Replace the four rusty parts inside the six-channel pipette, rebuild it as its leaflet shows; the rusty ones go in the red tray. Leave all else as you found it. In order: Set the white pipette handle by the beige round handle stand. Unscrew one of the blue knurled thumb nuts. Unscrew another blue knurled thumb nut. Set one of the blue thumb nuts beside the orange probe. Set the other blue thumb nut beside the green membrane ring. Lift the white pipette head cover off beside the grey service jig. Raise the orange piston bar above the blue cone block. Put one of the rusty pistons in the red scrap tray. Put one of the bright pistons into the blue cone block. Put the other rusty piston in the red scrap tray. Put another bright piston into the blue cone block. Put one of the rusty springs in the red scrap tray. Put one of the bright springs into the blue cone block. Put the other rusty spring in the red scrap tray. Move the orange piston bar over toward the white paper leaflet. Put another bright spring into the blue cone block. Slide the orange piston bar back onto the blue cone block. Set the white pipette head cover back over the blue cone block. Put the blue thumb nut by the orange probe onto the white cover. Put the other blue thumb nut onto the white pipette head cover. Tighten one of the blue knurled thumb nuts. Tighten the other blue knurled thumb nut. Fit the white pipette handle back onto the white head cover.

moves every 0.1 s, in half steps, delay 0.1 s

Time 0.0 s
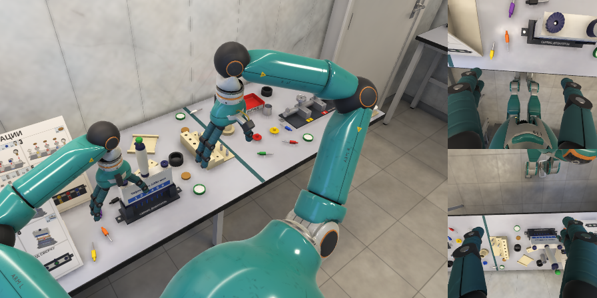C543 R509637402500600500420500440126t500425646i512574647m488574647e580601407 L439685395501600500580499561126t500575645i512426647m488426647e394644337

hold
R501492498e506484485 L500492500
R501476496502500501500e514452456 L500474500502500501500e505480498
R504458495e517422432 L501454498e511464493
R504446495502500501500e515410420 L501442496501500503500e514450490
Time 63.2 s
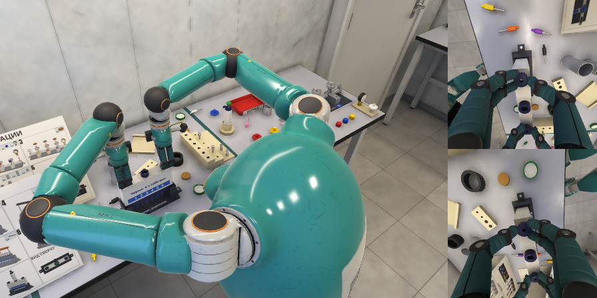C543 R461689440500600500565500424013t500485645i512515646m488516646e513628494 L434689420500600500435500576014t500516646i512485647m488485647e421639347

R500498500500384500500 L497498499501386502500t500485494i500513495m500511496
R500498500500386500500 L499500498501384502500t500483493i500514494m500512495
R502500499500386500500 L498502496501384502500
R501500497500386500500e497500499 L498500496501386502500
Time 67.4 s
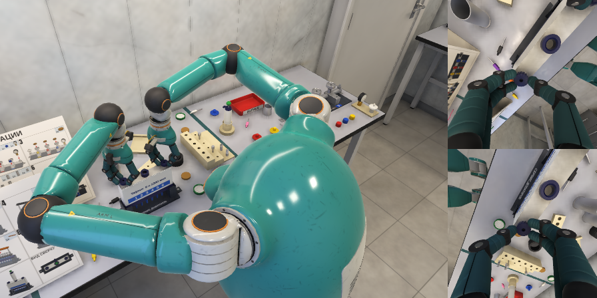C543 R462689439500600500405500532016t500483646i512517647m488516647e514625493 L434689419500600500595500468017t500518646i512483647m488485647e421637346

R500500500500474500500t500508497i500495498m500496498 L500500500500476500500t500491497i500505498m500504498
R501500502500438500500t500514495i500491497m500492497 L501500502500440500500t500486495i500509497m500506497e500492500
R501500502500404500500 L501500502500404500500t500489497i500507498m500504498
R498500501500390500500i500491496e503500501 L499498503501388502500t500490496i500508498m500506498
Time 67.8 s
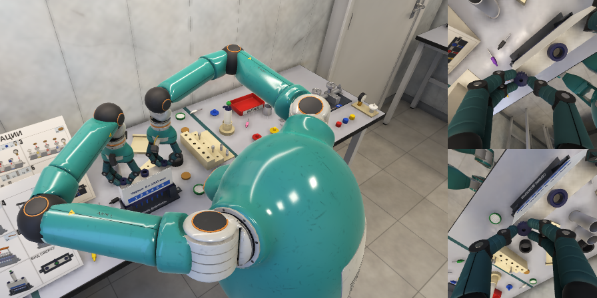C543 R462689440500600500401500488014t500485645i512516647m488516646e514626494 L435689420500600500599500511015t500516646i512483646m488485647e421636346

R498500501500386500500 L498500501501386502500t500488495i500509497m500507497
R498500501500386500500 L496500502501386502500i500510497m500508497
R500500500500386500500i500491497m500491497 L498500501501386502500
R498500501502386499500 L498498501501386502500t500486494i500511496m500509496
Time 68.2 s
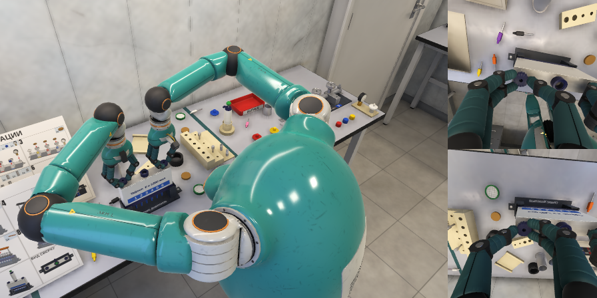C543 R462689440500600500444499417014t500485645i512516646m488516646e514627494 L434689420500600500556500583014t500516646i512483647m488486646e421636346

R498500501502386499500e497500499 L496498500500386500500t500484494i500512496m500510496
R498500501500386500500 L496500500500386500500t500483492i500513495m500511495
R498500501500384500500t500512495i500489496m500490496 L497500499501384502500t500483493m500511496
R498500501502384499500t500514494i500488496m500489496 L497500499501384502500
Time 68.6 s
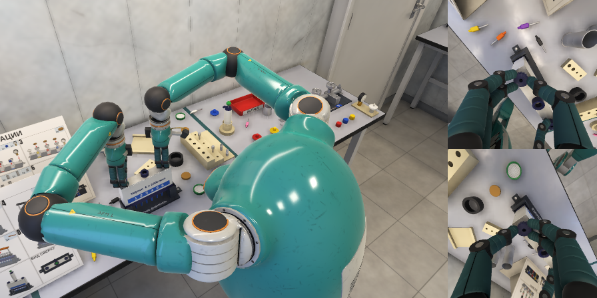C543 R461689440500600500527500404014t500485645i512516646m488516646e514628494 L434689420500600500473500596013t500515645i512483646m488486646e421637347

R497500499502386499500t500515493i500487495m500488495e499500498 L497500499501386502500
R499500498500386500500 L498500496500386500500
R500500500500386500500 L498500496500386500500
R500502500500386500500 L499502498500386500500
